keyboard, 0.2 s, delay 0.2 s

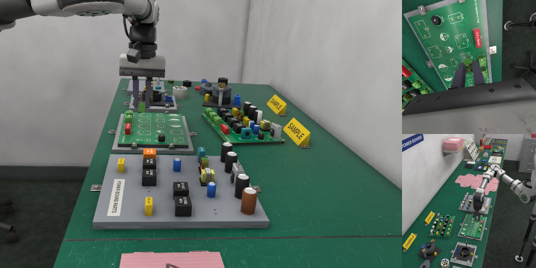R -134 272 960, 0 100 -1, -99 0 -12, 17. Base. Camera 342, 2 34 94, 100 -7 0

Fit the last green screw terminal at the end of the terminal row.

> a15 f5 w32 x17
